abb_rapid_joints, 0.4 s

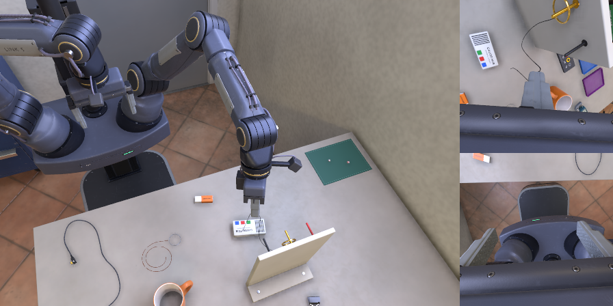R joints -52 22 6 78 -13 97 58, 305 49 394, 0 0 -100, 0 -100 0, 110. L joints 14 32 17 65 -24 61 58, 634 303 273, 40 -10 -91, 75 -53 39, 0. Torso joints 498. Base. Camera 886 72 1026, -48 27 -83, 42 91 6
T_ROB_R: MoveAbsJ [-51.9,22.3,5.9,77.5,-12.9,97.4,58.0], vmax, fine, tool0;
T_ROB_R: g_MoveTo 110.0;
T_ROB_L: MoveAbsJ [14.0,31.8,16.6,64.9,-23.8,61.2,57.8], vmax, fine, tool0;
T_ROB_L: g_MoveTo 0.0;
Set_torso [498.3];
Set_base [0.0,0.0,0.0];

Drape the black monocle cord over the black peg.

T_ROB_L: MoveAbsJ [8.1,35.8,11.3,58.8,-25.6,59.1,75.5], vmax, fine, tool0;
